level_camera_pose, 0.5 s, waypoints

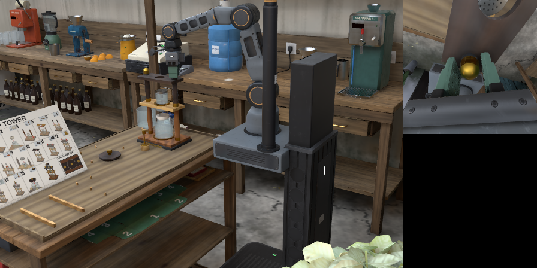R -137 483 2102, -1 100 0, 11 1 99, 35. Base. Camera 833, -1 34 94, 100 4 0
R466621776499600500511501599035 B500500500

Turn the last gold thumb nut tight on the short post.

R466621776499600500417499556035 B500500499
